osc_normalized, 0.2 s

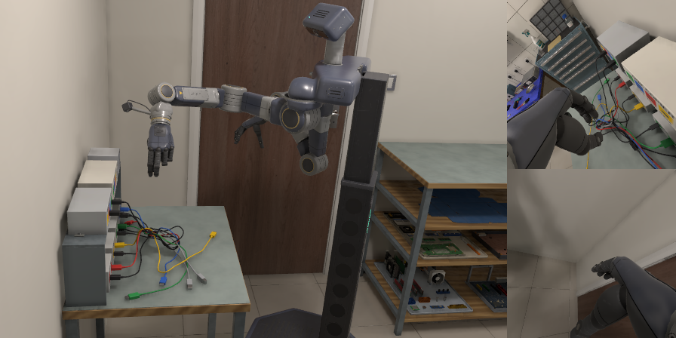R 389 -280 133, 0 0 -100, 100 0 0, 96, tips 15 -12 123, 21 106 124, 4 106 125, -13 107 122, -28 104 102. L 465 452 249, 4 2 -100, 48 -88 0, 24, tips 15 -28 125, 24 -66 125, 7 -66 125, -10 -41 66, -22 -39 59. Base. Camera -224 1760 834, 26 -90 -36, -95 -30 8

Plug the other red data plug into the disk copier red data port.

[0.002, 0.000, -0.001, 0.000, 0.000, 0.000, -1.00, 0.000, 0.000, 0.000, 0.000, 0.000, 0.000, 0.000, 0.000, 0.000, 0.000, 0.000, 0.000, 0.000, 0.000, 0.000, -0.010, 0.000, 0.000, -0.003, 0.002, -0.020, 0.51, 0.000, 0.000, 0.000, 0.000, 0.000, 0.000, 0.000, 0.000, 0.000, 0.000, 0.000, 0.000, 0.000, 0.000, 0.000, 0.000, 0.000, 0.000]
